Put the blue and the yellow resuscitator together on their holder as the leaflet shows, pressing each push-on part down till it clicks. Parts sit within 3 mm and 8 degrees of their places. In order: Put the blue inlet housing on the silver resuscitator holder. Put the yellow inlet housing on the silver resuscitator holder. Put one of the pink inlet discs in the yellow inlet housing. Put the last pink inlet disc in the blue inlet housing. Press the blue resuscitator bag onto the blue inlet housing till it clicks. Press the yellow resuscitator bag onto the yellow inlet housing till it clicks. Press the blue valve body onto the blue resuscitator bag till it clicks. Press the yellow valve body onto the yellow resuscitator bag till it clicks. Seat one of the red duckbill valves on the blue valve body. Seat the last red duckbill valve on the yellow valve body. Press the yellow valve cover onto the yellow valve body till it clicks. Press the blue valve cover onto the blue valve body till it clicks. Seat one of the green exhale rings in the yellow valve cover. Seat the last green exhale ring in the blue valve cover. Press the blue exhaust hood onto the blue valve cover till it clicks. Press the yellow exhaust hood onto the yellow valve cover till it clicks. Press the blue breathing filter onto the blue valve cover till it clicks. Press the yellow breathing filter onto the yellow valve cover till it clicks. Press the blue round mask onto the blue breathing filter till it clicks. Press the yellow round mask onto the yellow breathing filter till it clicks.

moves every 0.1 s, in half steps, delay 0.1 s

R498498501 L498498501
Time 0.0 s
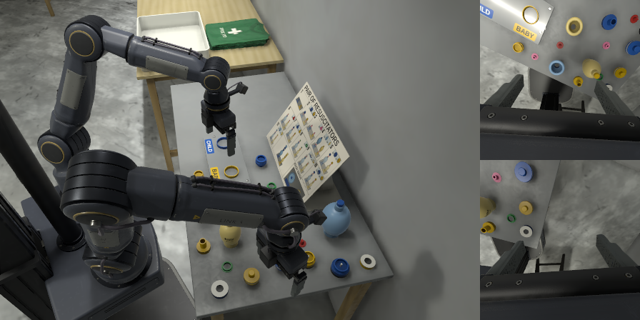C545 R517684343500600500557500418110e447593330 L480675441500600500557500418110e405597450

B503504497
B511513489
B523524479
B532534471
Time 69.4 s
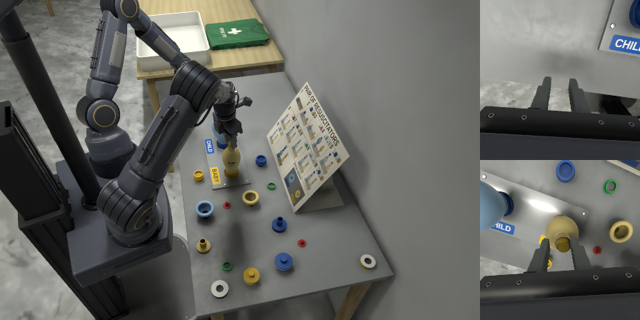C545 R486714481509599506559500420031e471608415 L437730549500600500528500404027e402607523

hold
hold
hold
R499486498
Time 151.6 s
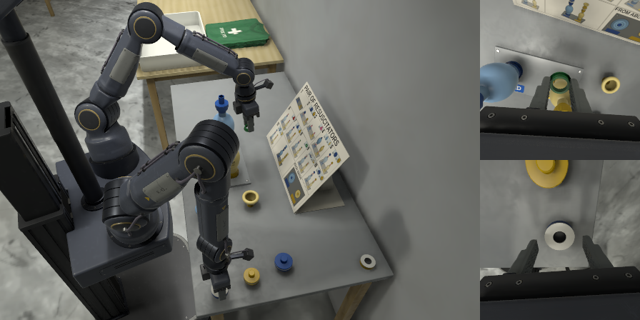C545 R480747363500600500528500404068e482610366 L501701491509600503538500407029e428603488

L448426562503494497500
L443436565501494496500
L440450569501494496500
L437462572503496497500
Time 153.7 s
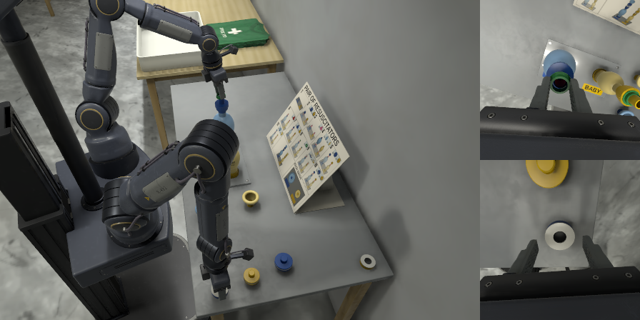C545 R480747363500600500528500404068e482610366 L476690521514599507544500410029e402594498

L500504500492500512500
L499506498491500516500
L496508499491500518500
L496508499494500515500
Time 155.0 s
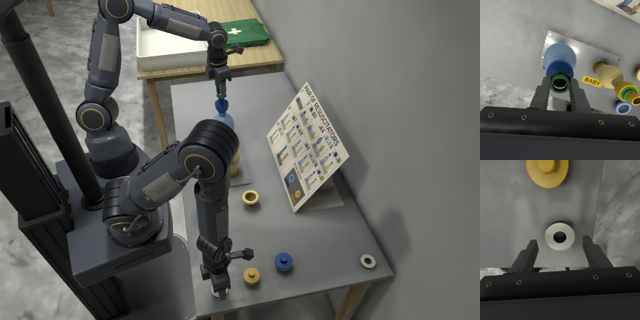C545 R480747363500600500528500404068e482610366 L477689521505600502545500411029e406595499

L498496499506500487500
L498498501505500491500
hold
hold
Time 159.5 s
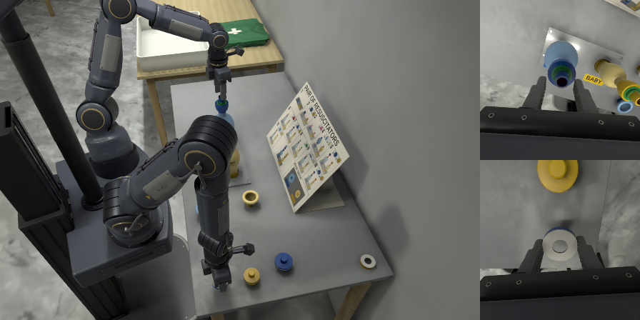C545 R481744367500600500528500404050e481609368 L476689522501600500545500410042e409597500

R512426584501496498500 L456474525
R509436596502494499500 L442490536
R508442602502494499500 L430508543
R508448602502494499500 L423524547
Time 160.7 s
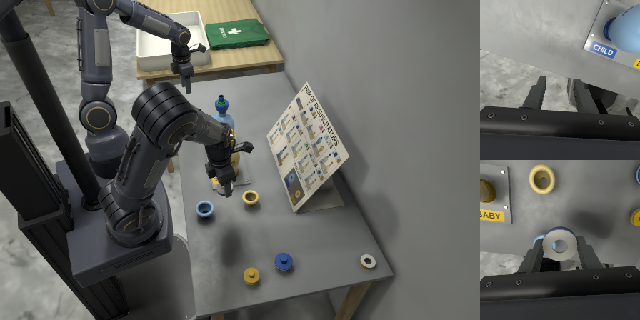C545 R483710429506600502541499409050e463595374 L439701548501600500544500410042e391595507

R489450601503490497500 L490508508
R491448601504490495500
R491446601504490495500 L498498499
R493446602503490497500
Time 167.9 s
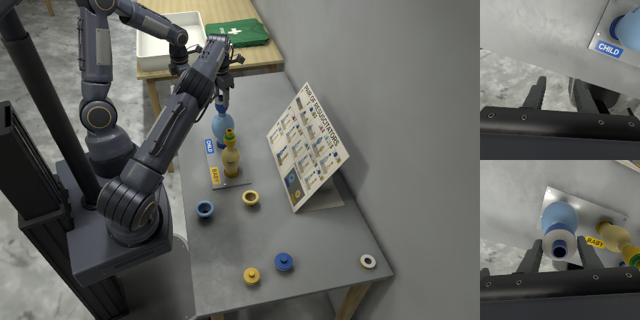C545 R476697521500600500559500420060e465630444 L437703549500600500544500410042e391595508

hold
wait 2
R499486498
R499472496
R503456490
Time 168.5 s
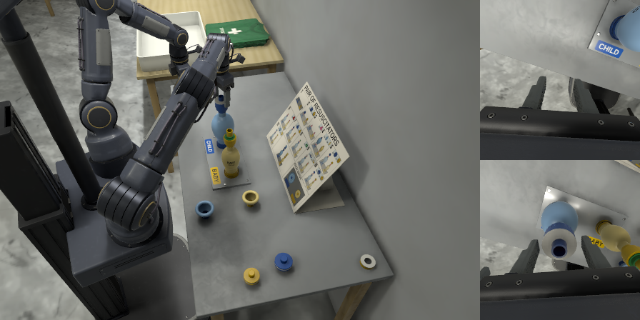C545 R476696521500600500559500420065e465630444 L437703549500600500544500410042e391595508

R509448484501500498497
R520448466501502498500
R531460446501504498500
R549474426503508497500e538452428
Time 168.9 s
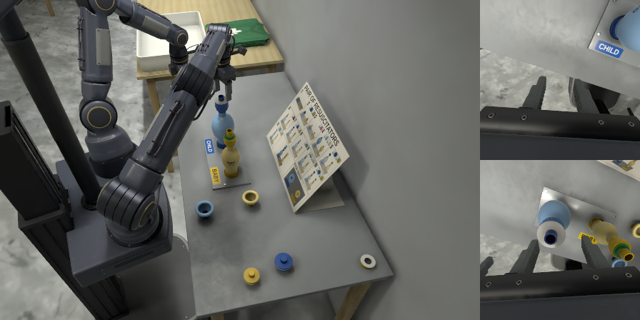C545 R479686517501600500559500419065e465625440 L437703549501600500544500410042e391595508

R557486414504508495500e542452416
R565498406504508495500
R564510408504508495500
R566520410504510495500
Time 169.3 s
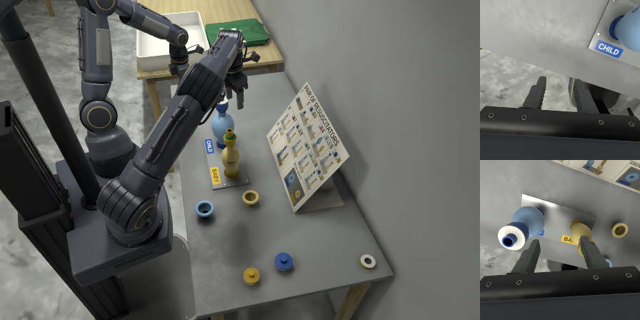C545 R492684499504600503554500416062e472615424 L437703549500600500544500410042e391595508

R565524412504510495500 L499498498
R569530415504510495500
R571534416504512495500
R567538421502512492500
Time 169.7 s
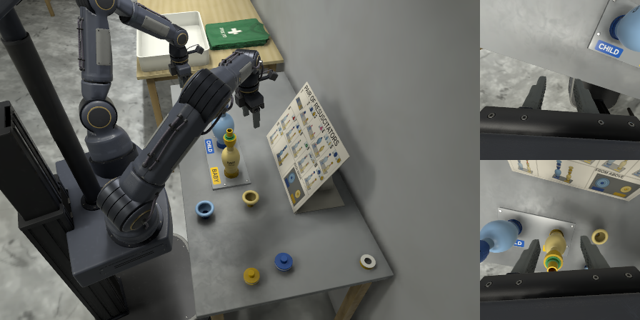C545 R506690482508600505548500412062e477610409 L437703549500600500544500410042e391595508

R567540421502512492500
R567542421502512492500
R569542423504512493500e520508456
R569542423505512491500e522510458
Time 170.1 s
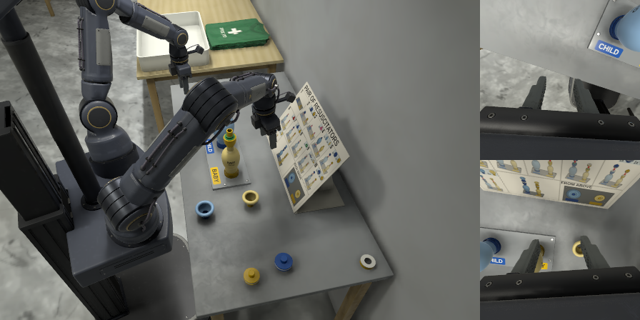C545 R520699466514599506540500408062e480609399 L437703549500600500544500410042e391595508

R571542422505512491500
R572538420503514490500
R570536419503514490500
R570530419503512490500
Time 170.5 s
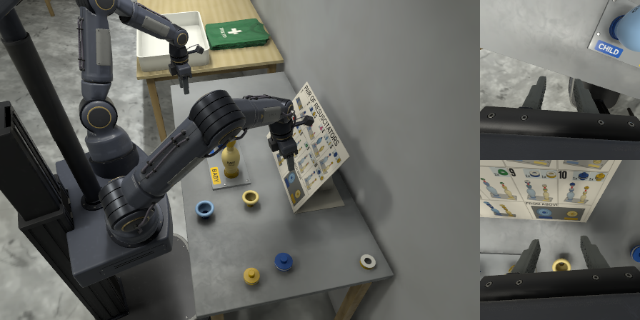C545 R535708450520598507531500405062e484611391 L437703549500600500544500410042e391595508

R573530416502512492500
R572526418502512492500
R573526416502512492500
R573526416502510492500
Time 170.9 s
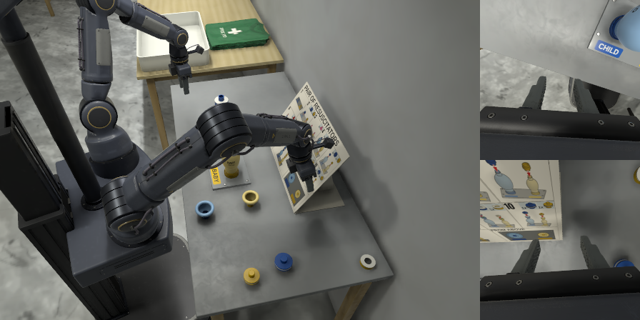C545 R551714433527596506523500403062e488614384 L437703549500600500544500410042e391595508

R570528419500508494500
R569532421500508494500e530542467
R570536424502506494500e532548465
R571542422501506496500
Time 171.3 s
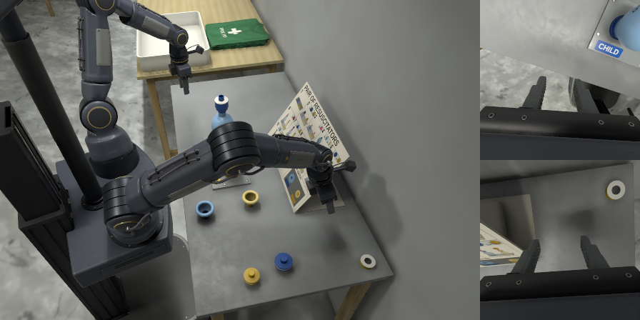C545 R566721416531595505517500401062e493620378 L437703549500600500544500410042e391595508

R572544426501504496500
R569550430501504496500
R566552431501504496500
R566554433499504496500
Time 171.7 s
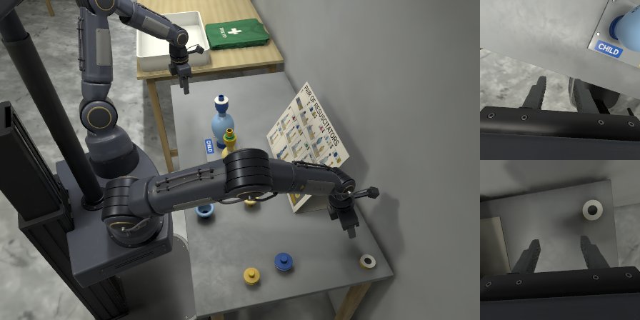C545 R581731401533594505514500401062e500632372 L437703549500600500544500410042e391595508

R562554440
R551548450501502498500
R540540459501502498500
R531528471
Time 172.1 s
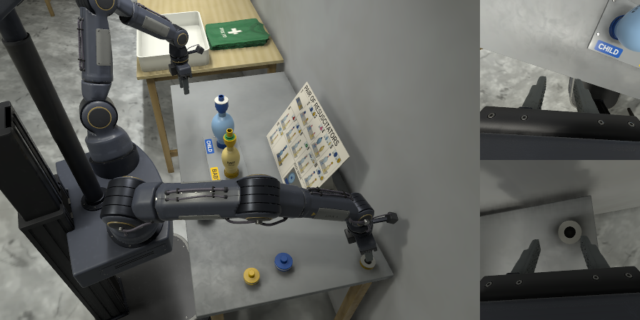C545 R593742389534594504512500401062e506649369 L437703549500600500544500410042e391595508

R520520481
R509510490
R503502497
hold
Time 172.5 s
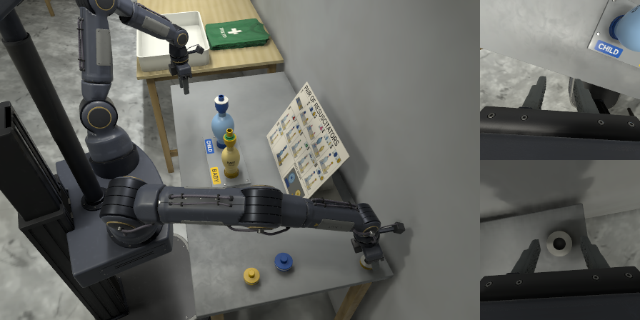C545 R597746386535594504511500401062e507657368 L437703549500600500544500410042e391595508

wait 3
R498496501
R497496503
hold
hold
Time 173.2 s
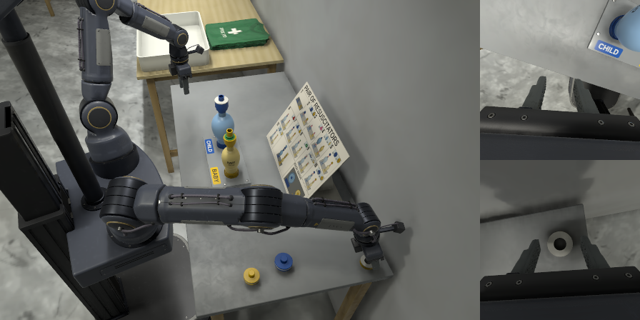C545 R597746386535594504511500401062e507657369 L437703549500600500544500410042e391595508

hold
R498508499
R498518499
R496528499
R498532499
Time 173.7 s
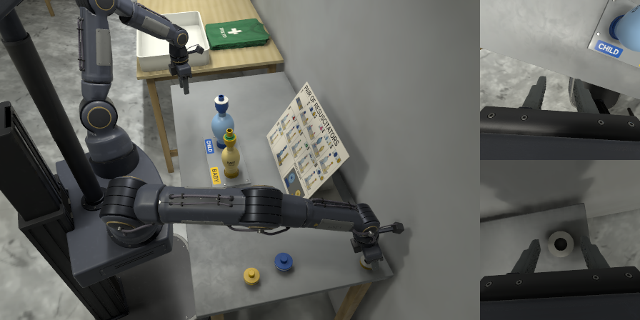C545 R597748386535594504511500401062e508658369 L437703549500600500544500410042e391595508

R498528499
R498516499
R498506499
hold
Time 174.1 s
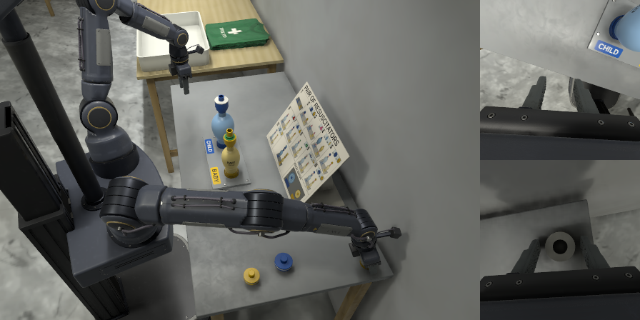C545 R597753386535594504511500401062e508662369 L437703549500600500544500410042e391595508

hold
R498496501500500500470
hold
hold
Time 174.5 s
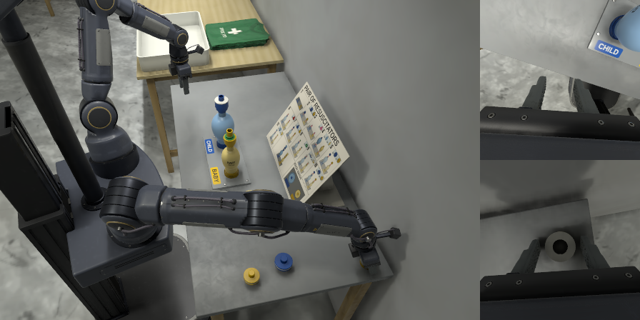C545 R597754386535594504511500401061e508663370 L437703549500600500544500410042e391595508

hold
hold
R498498499
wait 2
R498486499
R496470501
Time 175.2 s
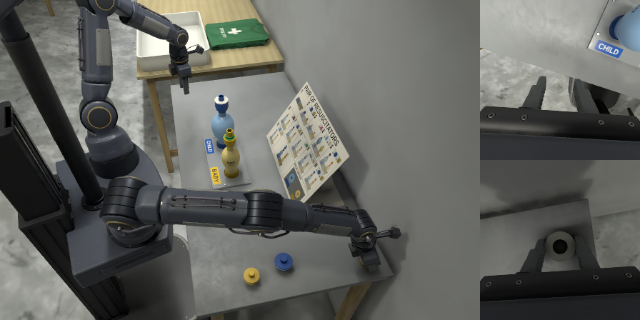C545 R597753386535594504511500401045e508663370 L437703549500600500544500410042e391595508

R485446510
R471428521
R455418537500498500500e481412495
R441422548499496502500
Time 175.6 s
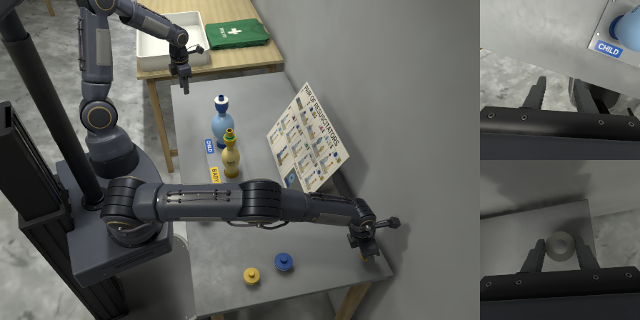C545 R594742389535594504511500401045e507652369 L437703549500600500544500410042e391595508

R433430556
R427432563501496504500
R422440566501494504500
R422448566499494504500
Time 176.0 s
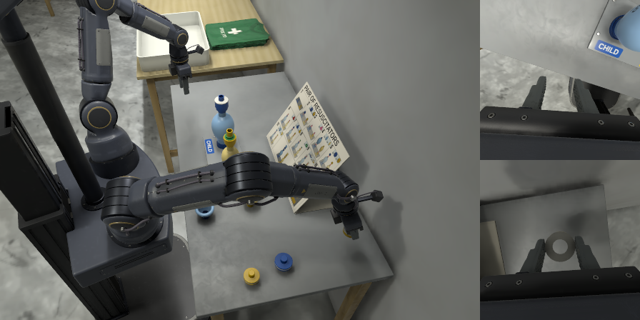C545 R580727401534594505514500401045e500633370 L437703549500600500544500410042e391595508

R420452567499494504500
R420454567499492504500
R419454569498492506500
R420456567498492506500
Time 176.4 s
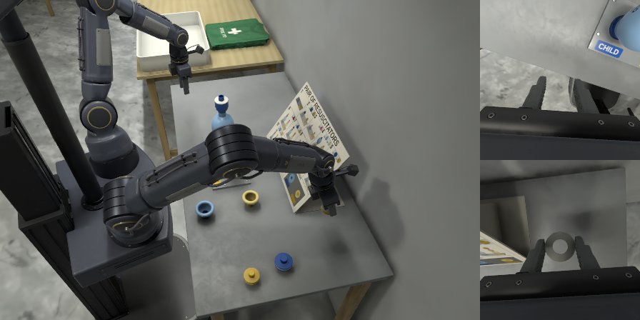C545 R563718415531595506520500402045e492619375 L437703549500600500544500410042e391595508

R419456569500490506500e470464512
R419454569500490506500e470468511
R423452564498490506500
R420450567498488506500
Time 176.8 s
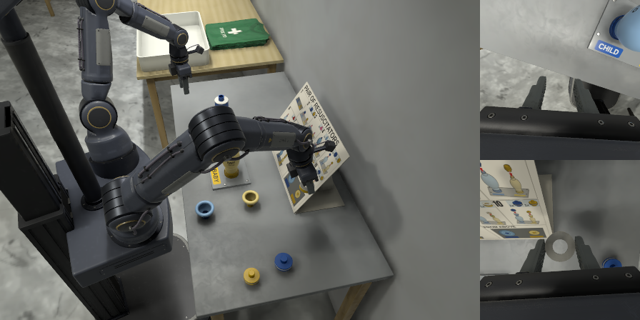C545 R547708430527596507526500403045e485611378 L437703549500600500544500410042e391595508

R420446565498488506500
R422446566498490506500
R420446565499490504500
R420448565499490504500
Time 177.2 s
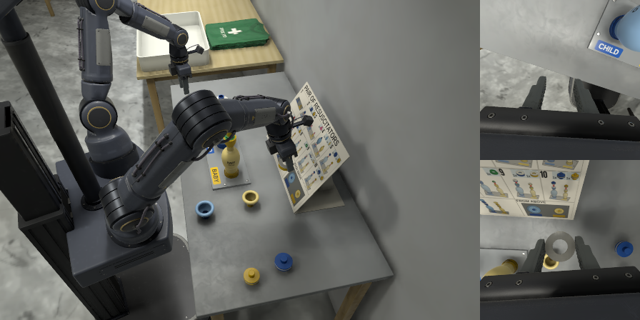C545 R530698443523597508533500406045e478604381 L437703549500600500544500410042e391595508

R420454565499492504500
R419456569499492504500
R419462569499494504500
R417468569499494504500e491498533
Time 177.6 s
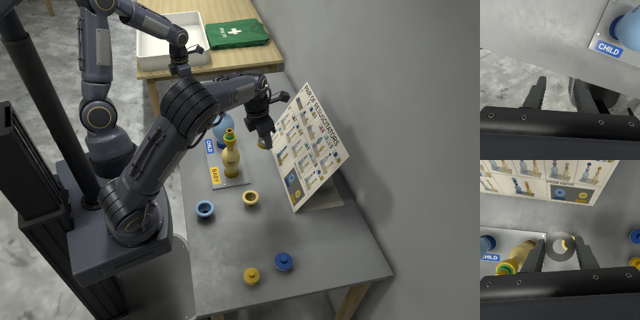C545 R514688458520598508539500408045e472600386 L437703549500600500544500410042e391595508

R414478572499494504500
R417488569499494504500
R423504564499494502500
R431516556499496502500
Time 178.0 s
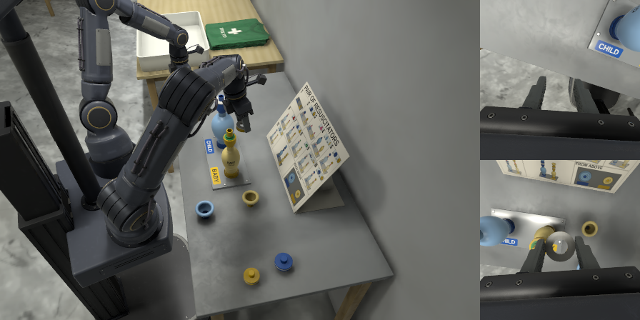C545 R496684472518598508543500410045e470600394 L437703549500600500544500410042e391595508

R447530542
R468538525
R485536510
R493526502
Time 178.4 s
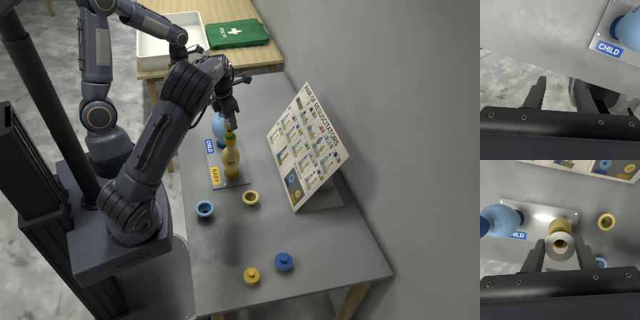C545 R487691480517598508544499410045e469602404 L437703549500600500544500410042e391595508

R497512497
hold
hold
hold
hold
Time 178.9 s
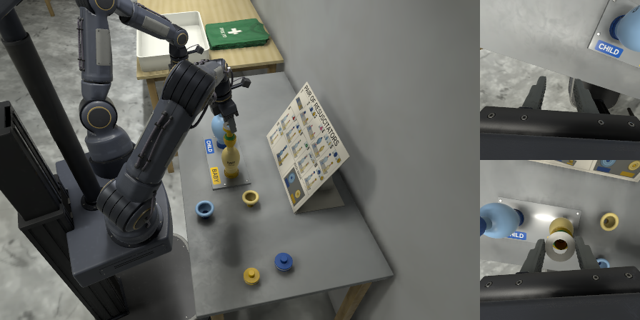C545 R486694481517598508544500410045e469603405 L437703549500600500544500410042e391595508

hold
R501500496
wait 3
R499506498
R499516498
R499518498
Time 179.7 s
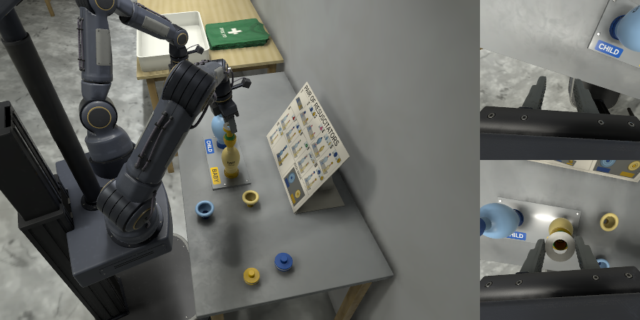C545 R487694480517598508544500410045e469603405 L437703549500600500544500410042e391595508

R499514498
R499508498
R499504498
R497502495
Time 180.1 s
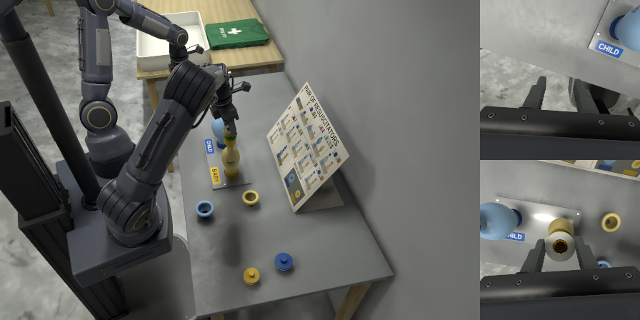C545 R487698480517598508544500410045e470604406 L437703549500600500544500410042e391595508

R495500495503500497500
R497502495505500491500
R497504497506498485500
R501504498509498482500
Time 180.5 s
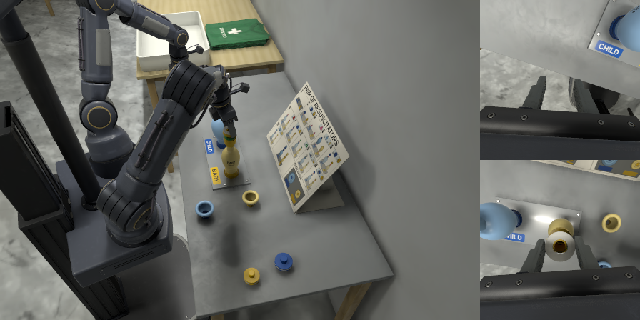C545 R486698480520598510544500410045e469603406 L437703549500600500544500410042e391595508

R500502500512500480500
R501500498508500488500
hold
R501498498
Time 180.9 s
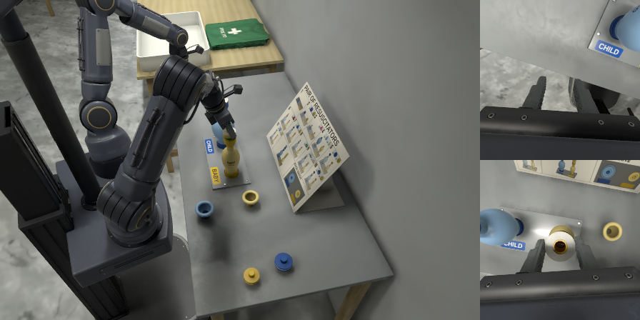C545 R486699480531594516545500411045e464600406 L437703549500600500544500410042e391595508

hold
R499500498
R499512498
R499524498501502498500
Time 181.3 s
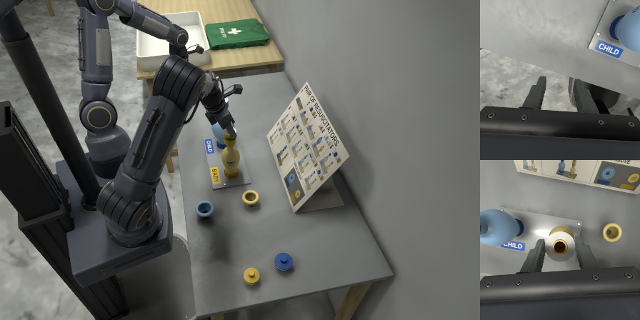C545 R486699480531594516545500411045e464600406 L437703549500600500544500410042e391595508

R501526498
R501518498
R499520496
R499524496
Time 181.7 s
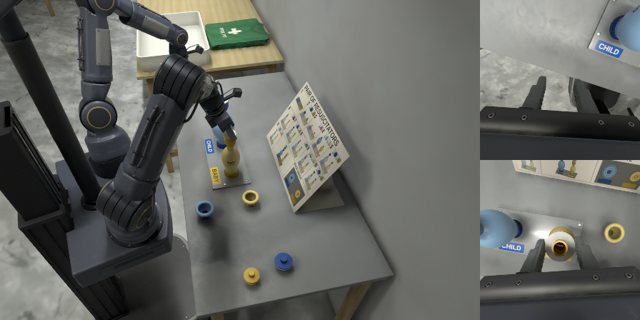C545 R486702481532593516544500410045e464601408 L437703549501600500544500410042e391595508

R499524496
R500520494
R500510494
R500498494
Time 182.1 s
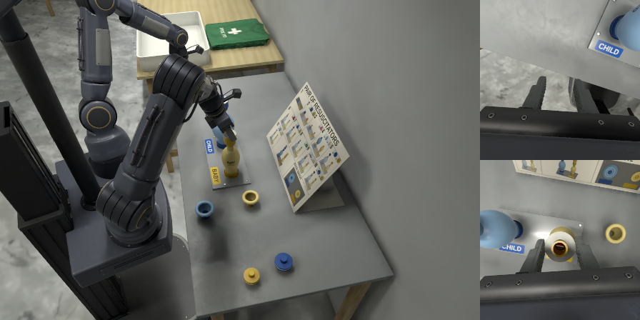C545 R486703481533593516544500410045e464601409 L437703549500600500544500410042e392595508

R500490494
R499482496
hold
hold
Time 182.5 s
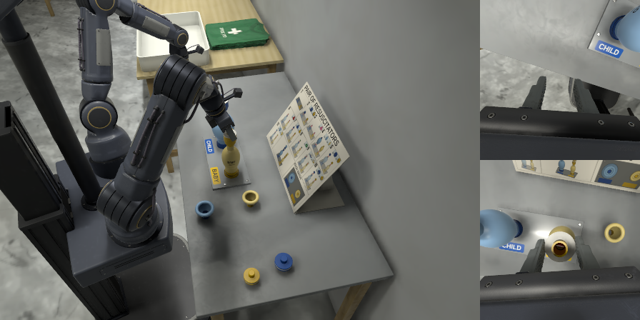C545 R487702480531594516544501410045e464601408 L437703549500600500544500410042e391595508

hold
R501504496
R499510496e511508505
R499510496e511508505
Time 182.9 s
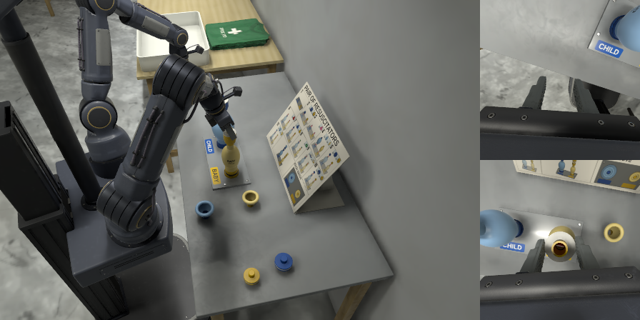C545 R486701480531594516544500410045e464600407 L437703549500600500544500410042e391595508

R499506498498500499513e505504505
R499502498
hold
hold
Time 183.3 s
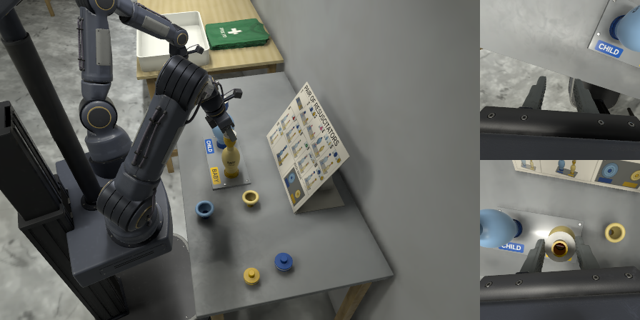C545 R486703480531594516544500410045e465601408 L437703549500600500544500410042e391595508

hold
hold
hold
hold
R499486498
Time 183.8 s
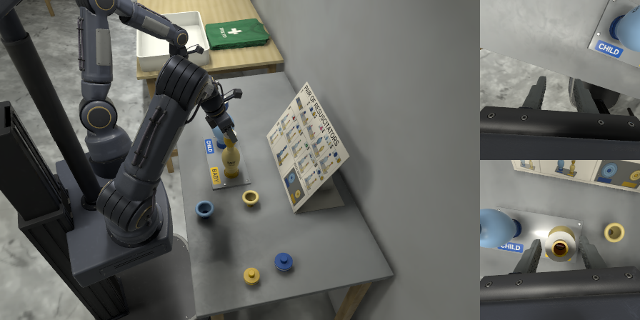C545 R486703480531594515544500410058e465601408 L437703549500600500544500410042e391595508

R499474496
R502458492
R506448485502500501480
R513450468499500502500
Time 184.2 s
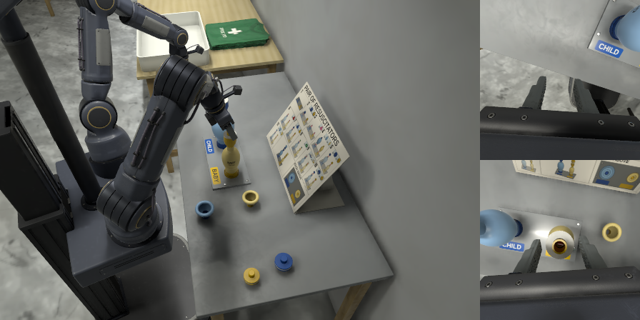C545 R487698480532594515544500410058e464600406 L437703549500600500544500410042e391595508

R520462449
R530478429499500504500
R536494414496500507500
R540512405496500507500
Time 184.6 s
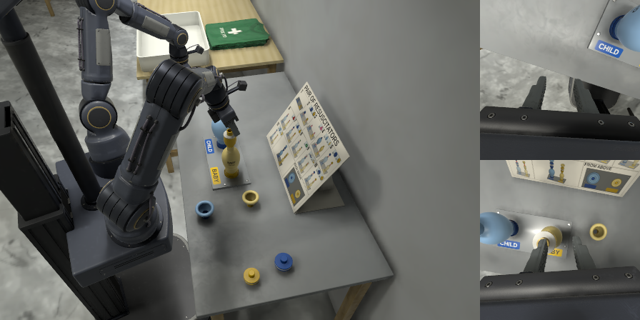C545 R491691471530594515544500410038e463597394 L437703549500600500544500410042e391595508

R540526405496500507500
R538538405495500509500
R537544409495500509500
R537552409495500511500
